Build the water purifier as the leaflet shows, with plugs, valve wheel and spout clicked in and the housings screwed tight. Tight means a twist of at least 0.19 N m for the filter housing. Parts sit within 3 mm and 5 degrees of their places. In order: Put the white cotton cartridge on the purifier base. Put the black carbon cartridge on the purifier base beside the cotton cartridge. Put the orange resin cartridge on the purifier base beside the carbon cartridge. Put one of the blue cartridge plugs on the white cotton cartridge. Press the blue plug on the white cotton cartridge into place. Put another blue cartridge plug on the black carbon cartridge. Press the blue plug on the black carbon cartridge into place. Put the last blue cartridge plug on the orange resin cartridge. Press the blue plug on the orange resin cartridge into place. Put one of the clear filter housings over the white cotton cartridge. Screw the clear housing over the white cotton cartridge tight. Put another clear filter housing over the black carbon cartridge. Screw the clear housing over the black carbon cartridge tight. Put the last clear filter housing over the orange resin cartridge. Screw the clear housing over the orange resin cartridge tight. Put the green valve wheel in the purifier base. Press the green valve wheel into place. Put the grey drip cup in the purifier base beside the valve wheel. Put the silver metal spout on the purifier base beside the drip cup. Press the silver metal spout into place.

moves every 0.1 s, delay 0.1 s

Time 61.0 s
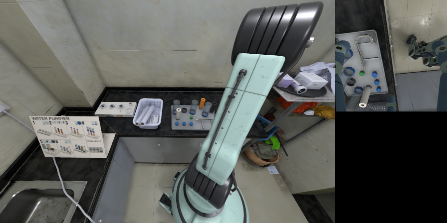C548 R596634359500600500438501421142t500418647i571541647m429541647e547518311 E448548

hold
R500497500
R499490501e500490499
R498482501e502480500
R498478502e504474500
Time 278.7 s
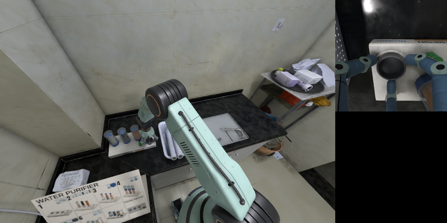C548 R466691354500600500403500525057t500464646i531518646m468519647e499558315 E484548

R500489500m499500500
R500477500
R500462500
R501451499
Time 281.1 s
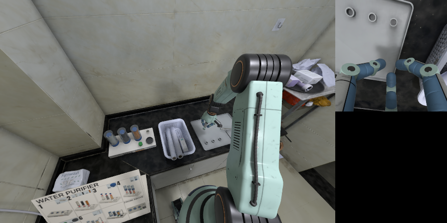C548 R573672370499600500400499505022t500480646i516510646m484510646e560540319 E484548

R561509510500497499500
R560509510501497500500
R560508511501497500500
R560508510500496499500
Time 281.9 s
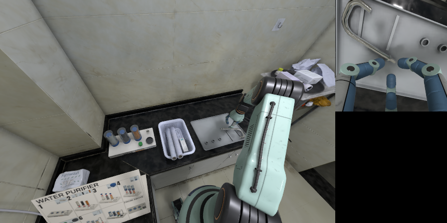C548 R627679379499600500400499495027t500479647i519511646m481511647e589561323 E484548

R552518509500497499500
R541525507501498499500
R524526505
R509522502
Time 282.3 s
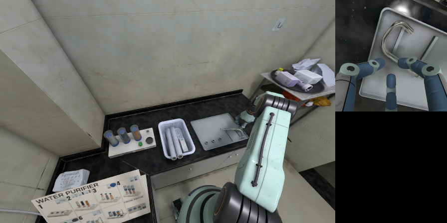C548 R649687382499600499400499490027t500479647i519511646m481511647e602581324 E484548

R501513501
hold
hold
hold
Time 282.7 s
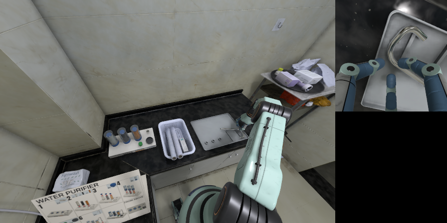C548 R652693383500600500400500490027t500479647i519511646m481511647e604588324 E484548

hold
R501505500t500501500m501499500
R501511500t500504498i496497498m505497497
R501513499t500502500i498499500m502499500
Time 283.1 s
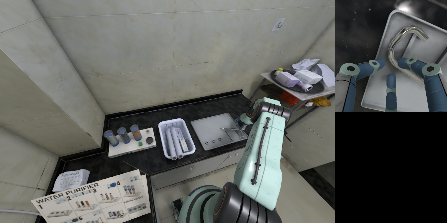C548 R652694383500600500400500490026t500479647i518511646m482511647e604588324 E484548

R501511500t500504499i495497498m505497498
R500510500t500506497i492495496m508495496
R500511500t500499501i501500501m499500501
R500510500
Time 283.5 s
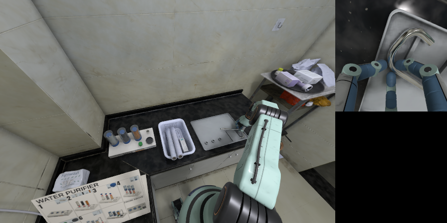C548 R652699382500600500400500490013t500485644i512507644m488507644e604593324 E484548

R500510500t500496502i505503503m495504503
Ri502502501m496503501
R500502500m499501500
Rt500503501i496499501m504497500
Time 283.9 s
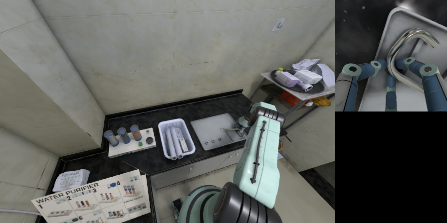C548 R652702383500600500400500490021t500483646i516508646m483510647e604596325 E484548

Rm504497500
Rt500504501m505497500
Rt500505500i495497500m505498500
Rt500506500i495497500m505498500
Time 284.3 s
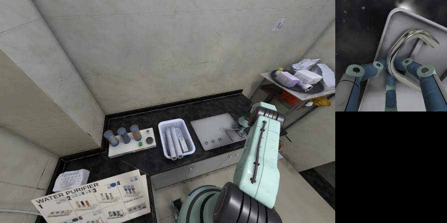C548 R652702382500600500400500490013t500486647i513507647m487507647e604596325 E484548

Rt500506500i495497500m505497500
Rt500500499i499500499m505497499
Rm505497499
Rt500500499i498499499
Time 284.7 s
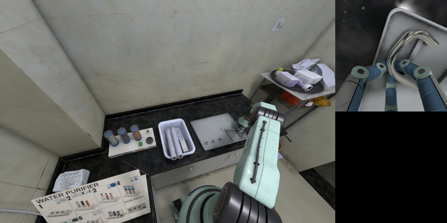C548 R652702382500600500400500490004t500490647i510506647m492504647e604596325 E484548

Rt500507498i493496497m505497497
Rt500511496i488493494m509495494
Rt500512494i485492491m512493491
hold
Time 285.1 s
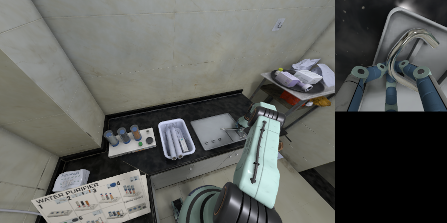C548 R652703382500600500400500490000t500493646i507504646m495504646e604596325 E484548

Rt500510495m511493492
hold
Rt500502501i502501501m502498501
Rt500501499i498498499m502498499
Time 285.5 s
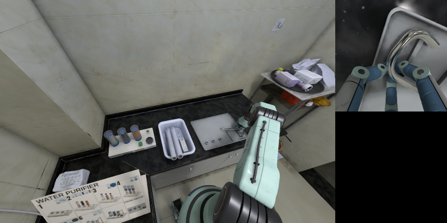C548 R652703382500600500400500490000t500494646i506504645m495504645e604596325 E484548

R500498500t500505497i493495496m507495495
R499491500t500511493i485491491m514491490
R497481500t500511494
R495473500m513492492
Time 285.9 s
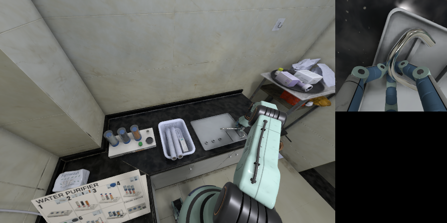C548 R652700382500600500400500490000t500493646i506504646m495504646e604594324 E484548

R494469501
R493468501t500509496i488493493m512493493
R492467501t500510495i487493492m513492492
R489466501t500509496i489494493m511493493
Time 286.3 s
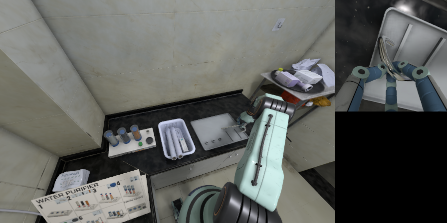C548 R649686383500600501400500490000t500493646i506503646m495504646e602582324 E484548

R486465501t500506497i493496496m507495496
R482465501t500505497m506496496
R479466502t500506497i492496496m508495495
R477465502t500508496i491495494m509494494
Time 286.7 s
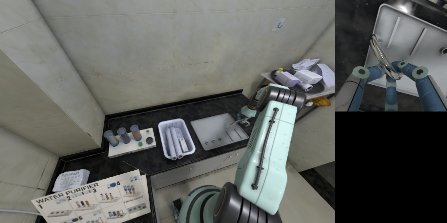C548 R643673383500600501400500490000t500493646i507504646m494504646e597569323 E484548

R478467501i489494493m511493493
R482473501t500510495i488493492m512493492
R487481501499500501500t500511494i487492492m513492491
R494490501
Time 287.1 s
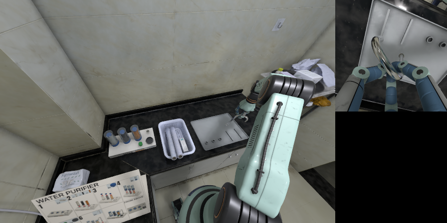C548 R634658384500600500400500490000t500493646i506504646m495504646e590557320 E484548

hold
hold
R500500500
R500499500
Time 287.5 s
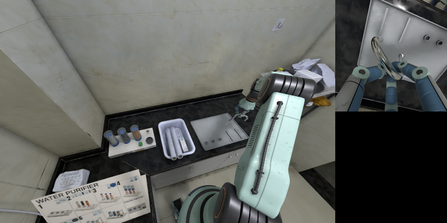C548 R633657384500600500400500490000t500493646i506503646m495504646e589555320 E484548

R499494500
R497488500500501500500
R490484498500502500500
R483482497500503500500
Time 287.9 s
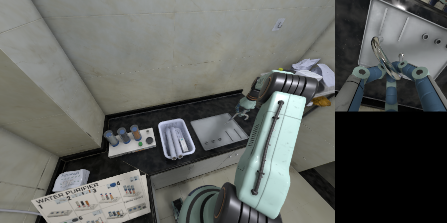C548 R631653384500600500400500492000t500493646i506503646m495504646e588554319 E484548

R474482497500504500500
R467482495500505500500
R461480494500506500500
R455478493499506500500
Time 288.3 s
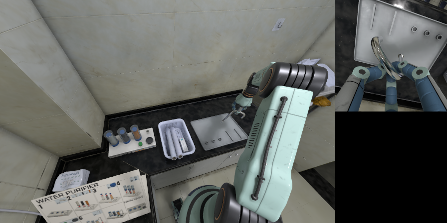C548 R619645382500600500400500498000t500493646i506503646m495504646e581545316 E484548

R450476493499507500500
R447476492500508501500
R445476492500509501500
R444478492499509501500
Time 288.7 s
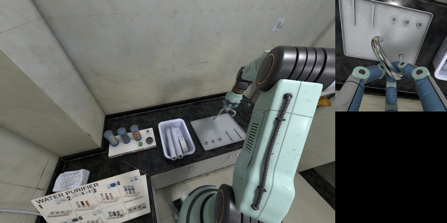C548 R597635379500600501400500510000t500493646i506503646m495504646e569533309 E484548

R442481492499509501500
R442484491499509501500
R442487491500509500500
R441489491500509500500
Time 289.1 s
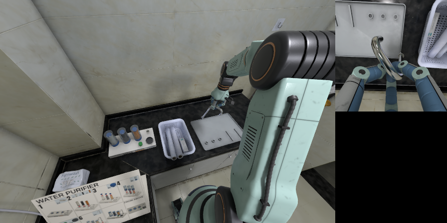C548 R575628376500600500402500522000t500493646i506503646m495504646e557524302 E484548

R440492492499509501500
R441495492499509501500
R441497492500509501500
R440498491500509501500
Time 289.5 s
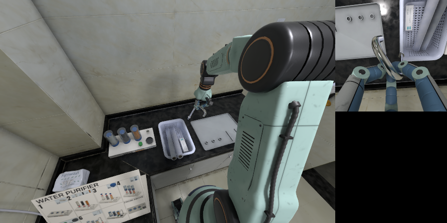C548 R545624372501600500407501537000t500493646i506503646m495504646e547520296 E484548

R440500491500509501500
R440500492500509501500
R441500492500509501500
R441500491500509501500
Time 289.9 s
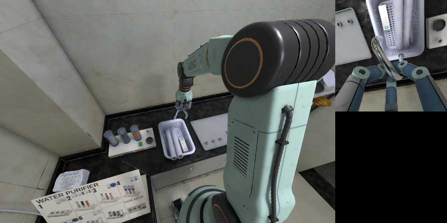C548 R522624369500600500412500548000t500493646i506503646m495504646e538520294 E484548

R440500491500509501500
R440500492500509500500
R441500492500509500500
R443501491499509501500
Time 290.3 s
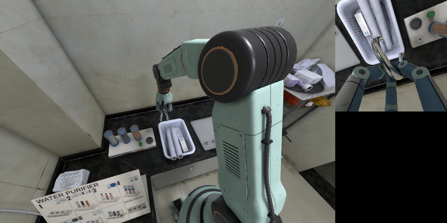C548 R496624365501600501420500559000t500493646i506503646m495504646e528522295 E484548

R448503492500508501500
R453508494500507501500
R467517496500505501500
R481526497500503501500
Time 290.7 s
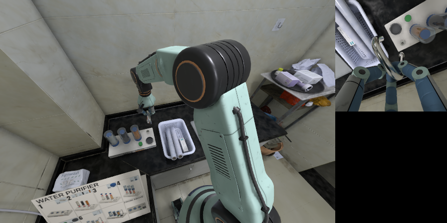C548 R472626362501600500427500569000t500493646i506503646m495504646e518527297 E484548

R492527499
R498524500
R500520500
R501515500
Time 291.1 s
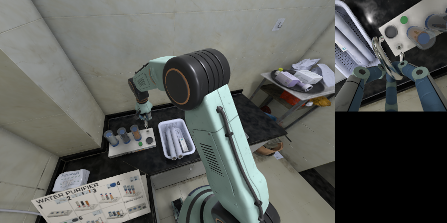C548 R467638361500600500429500571000t500493646i506503646m495504646e513532301 E484548

R501513500
R500513500
R500512500
R500513500
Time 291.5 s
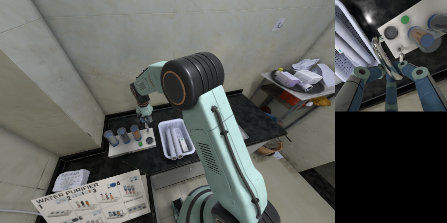C548 R467644361500600500429500571000t500493646i506503646m495504646e512534303 E484548

R500512500
R500510500
R500506500
hold
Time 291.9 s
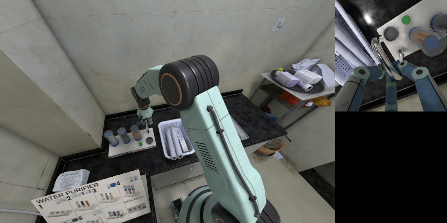C548 R467649361500600500429500571000t500493646i506503646m495504646e510536304 E484548

hold
hold
R501501500
R502503500
R502504501
